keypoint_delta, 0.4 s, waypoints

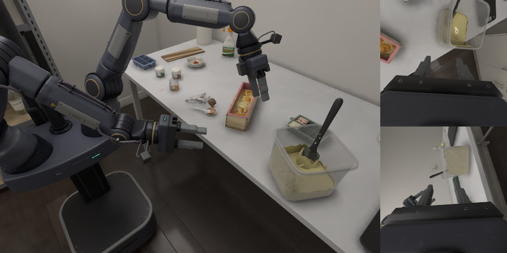R 17 457 461, 99 17 -2, -17 99 2, 50. L 206 397 587, 30 89 -34, 13 -39 -91, 60. Camera 654, -2 66 75, 100 3 0

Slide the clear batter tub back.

R500500500 L478488507499500501498500501
